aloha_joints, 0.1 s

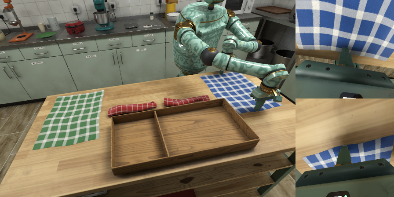R joints 93 23 -81 47 114 -106 86, 671 -240 15, 0 1 -100, -47 -88 -1, 0. L joints 75 0 -79 111 120 -139 -51, 338 -62 16, -1 0 -100, -48 -88 1, 0. Torso joints 227. Base. Camera 837 -1034 606, -65 43 -63, 59 81 -6
[1.306, 0.002, -1.378, 1.931, 2.093, -2.431, -0.893, 0.00, 1.631, 0.394, -1.415, 0.827, 1.993, -1.849, 1.497, 0.00, 0.227, 0.000, 0.000, 0.000]

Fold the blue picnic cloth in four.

[1.304, 0.002, -1.377, 1.927, 2.092, -2.431, -0.896, 0.36, 1.632, 0.390, -1.414, 0.819, 1.994, -1.850, 1.493, 0.36, 0.227, 0.000, 0.000, 0.000]
